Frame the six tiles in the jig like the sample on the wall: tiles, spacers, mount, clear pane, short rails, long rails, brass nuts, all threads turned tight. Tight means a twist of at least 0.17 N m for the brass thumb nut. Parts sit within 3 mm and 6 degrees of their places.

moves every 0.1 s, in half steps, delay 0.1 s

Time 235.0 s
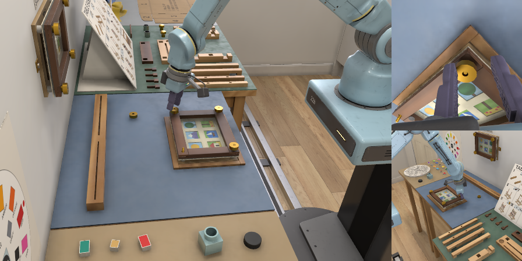C534 R488647486481598493542515590034e543531475

R522508517
R527508502
R520508485
R509508475
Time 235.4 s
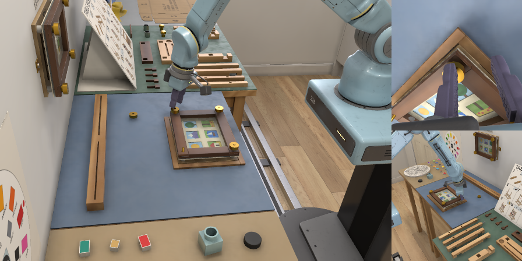C534 R491647489480598493542515590034e543529479

R494508474
R480508482
R476508499
R480508515
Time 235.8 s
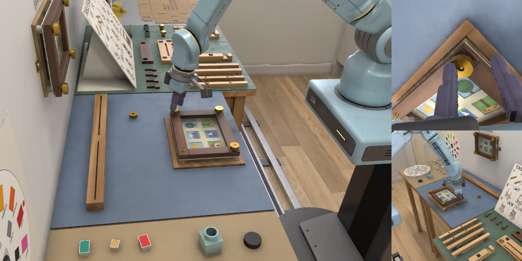C534 R490647486480598494542514590034e543530475

R493508525
R507508527
R522508517
R527508502
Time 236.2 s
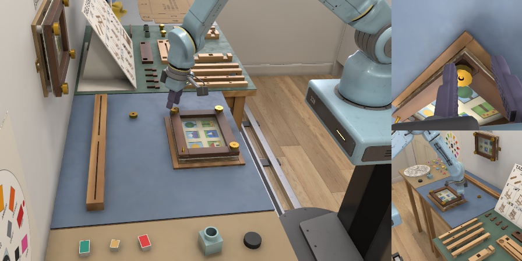C534 R489647489480598493542515590034e543531478

R518508486
R506508478
R503508480
hold
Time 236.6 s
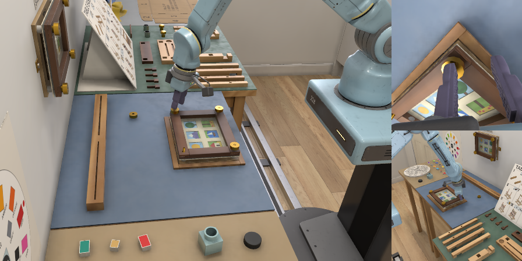C534 R492647488480598494542514590034e544529478

hold
R500508496
R500508494
R491508489
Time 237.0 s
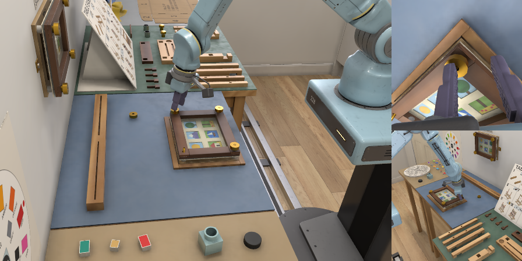C534 R492647487480598494542514590034e544529477

R481508486
R476508499
R479508513
R495508524
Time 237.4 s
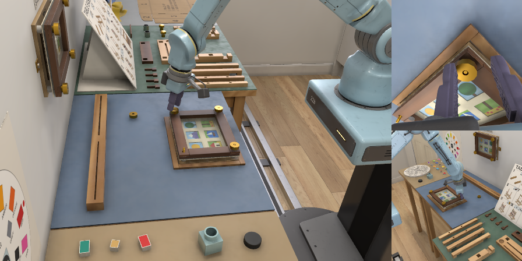C534 R489647486481598493542514590034e543531475

R509508527
R521508515
R526508500
R520508485
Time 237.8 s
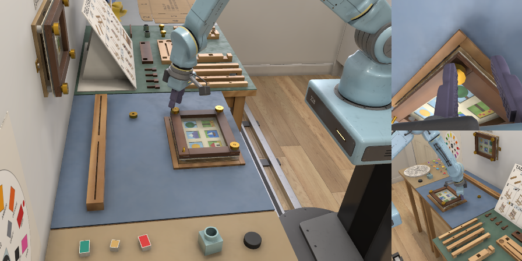C534 R490647490480598493542515590034e543530479

R509508475e499504477
R492508475e496512469
R480508482
R476508499
